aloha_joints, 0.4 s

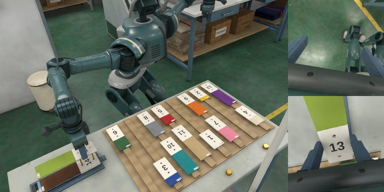R joints 74 125 -72 88 -82 95 -95, 129 -684 908, -1 -2 -100, -87 50 0, 55. L joints 171 83 -133 125 -61 115 -135, 273 359 1014, 1 1 -100, 1 -100 -1, 110. Torso joints 262. Base. Camera 609 -1002 1570, -40 66 -63, 88 48 -6
[2.978, 1.452, -2.323, 2.183, -1.068, 2.013, -2.348, 1.00, 1.293, 2.174, -1.254, 1.537, -1.437, 1.663, -1.658, 0.50, 0.262, 0.000, 0.000, 0.000]

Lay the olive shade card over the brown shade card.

[2.978, 1.452, -2.323, 2.184, -1.068, 2.013, -2.348, 1.00, 1.294, 2.174, -1.267, 1.538, -1.440, 1.652, -1.662, 0.41, 0.262, 0.000, 0.000, 0.000]
